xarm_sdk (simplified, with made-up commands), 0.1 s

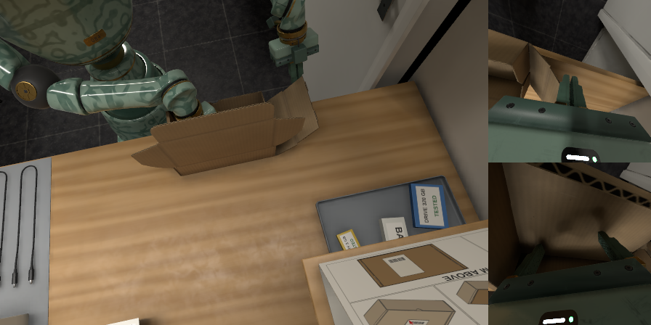R 542 73 818, 34 2 -94, -6 100 0, 104. L 565 360 888, 35 -8 -93, 32 95 4, 4. Base. Camera 879 -12 1578, -30 16 -94, 61 79 -6
right.set_servo_cartesian([542.0, 73.1, 817.6, -179.9, 19.9, -176.6])
right.set_gripper_position(800)
left.set_servo_cartesian([564.6, 359.9, 887.8, 177.5, 20.9, 160.6])
left.set_gripper_position(29)
base.move(0.0, 0.0, 0.0)

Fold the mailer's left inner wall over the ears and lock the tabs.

right.set_servo_cartesian([539.3, 71.5, 810.0, -179.1, 19.2, -175.6])
right.set_gripper_position(804)
left.set_servo_cartesian([554.4, 332.8, 911.5, 183.6, 16.9, 160.1])
left.set_gripper_position(117)
base.move(-0.1, 0.0, 0.0)
